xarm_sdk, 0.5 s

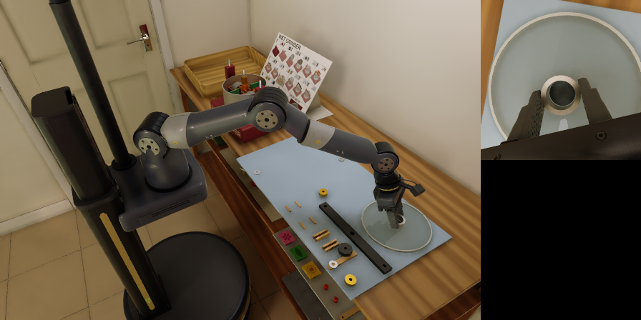R 614 -486 36, 18 -33 -93, -88 -48 0, 43. Base. Camera -44 -858 841, 31 70 -65, 89 -46 -7
arm.set_servo_cartesian([613.8, -485.6, 36.2, 180.0, -22.0, -61.6])
arm.set_gripper_position(336)
base.move(0.0, 0.0, 0.0)

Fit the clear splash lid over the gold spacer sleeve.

arm.set_servo_cartesian([607.0, -449.2, 77.5, 179.9, -22.0, -61.5])
arm.set_gripper_position(259)
